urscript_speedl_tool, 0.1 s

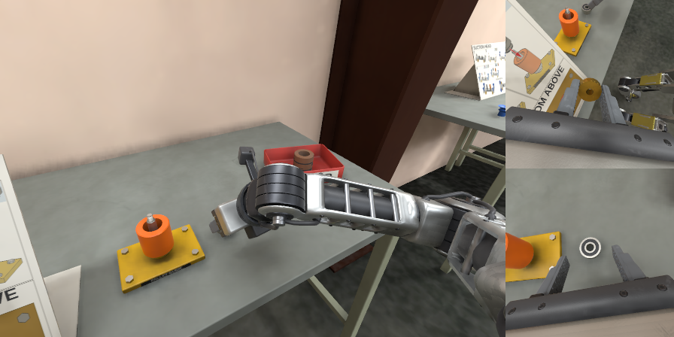R -41 352 372, -37 75 55, 83 0 56, 69. L -290 241 95, 44 72 53, 66 13 -74, 33. Base. Camera 413, 0 53 85, 100 0 0

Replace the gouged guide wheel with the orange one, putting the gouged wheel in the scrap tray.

speedl(in_tool([0.006, -0.001, 0.047, 0.00, 0.00, 0.00]), a=5) # right
rq_move(104) # right
speedl(in_tool([0.000, 0.000, 0.000, 0.00, 0.00, 0.00]), a=5) # left
rq_move(255) # left
set_base([0.000, 0.000, 0.00])
